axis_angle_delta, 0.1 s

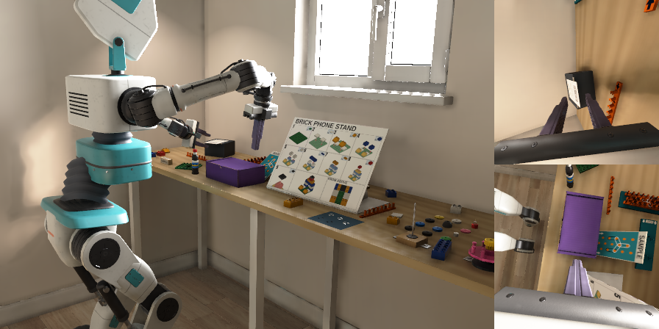R 553 -140 160, 0 20 -98, 100 1 0, 0. L 695 406 95, 87 35 -35, -32 -13 -94, 44. Base. Camera -599 -1511 480, 62 76 -21, 78 -63 1

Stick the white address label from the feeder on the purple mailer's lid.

left position: 0.3 0.2 -0.2
base: 0.0 0.0 0.0
